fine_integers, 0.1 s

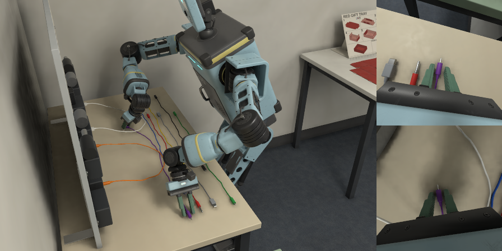R 478 -160 16, 34 -47 -82, -82 -57 -1, 24. L 399 522 16, 0 57 -82, 100 0 0, 24. Base. Camera 720 1458 1007, -28 -80 -53, -94 35 -3
47799,-16002,1570,24478,-12781,7804,2397,39861,52242,1558,-18704,-18769,-5900,2421,0,0,0

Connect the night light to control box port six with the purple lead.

47723,-15852,1373,24537,-12820,7716,0,39859,52241,1358,-18702,-18765,-5900,9,7,0,2
